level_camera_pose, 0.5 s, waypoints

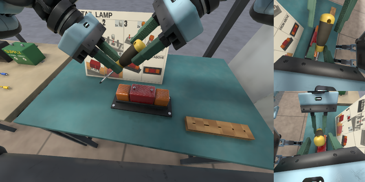R 0 124 224, -71 70 4, -8 -14 99, 60. L -52 171 227, 65 75 -5, -7 0 -100, 27. Base. Head 4 52. Camera 384, 0 79 62, 100 0 0
R500531306429570504492486599060 L487543307565575495493500400027 B500500500 E500500

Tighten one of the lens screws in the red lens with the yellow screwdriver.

R495536306429570504492486599052 L487543307566575495493500400017
